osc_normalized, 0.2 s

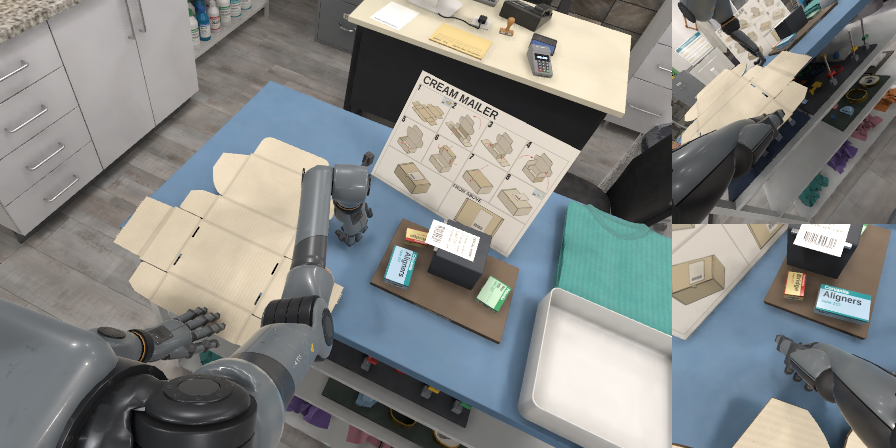R 735 -195 908, 42 58 -70, -12 -73 -68, 0, tips 67 95 80, 27 81 105, 6 85 111, -16 79 106. L 306 -8 829, 1 -1 -100, -94 35 -1, 29, tips 58 -103 74, 33 -143 96, 6 -153 101, -22 -144 97. Base. Camera 15 -315 1767, 62 10 -78, 31 -94 12

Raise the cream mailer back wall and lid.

[0.000, 0.000, 0.000, 0.000, 0.000, 0.000, 1.00, 0.000, 0.000, 0.000, 0.000, 0.000, 0.000, 0.000, 0.000, 0.000, 0.000, 0.000, 0.000, 0.000, 0.000, 0.000, 0.000, 0.000, 0.000, 0.43, 0.000, 0.000, 0.000, 0.000, 0.000, 0.000, 0.000, 0.000, 0.000, 0.000, 0.000, 0.000, 0.000, 0.000, 0.000]
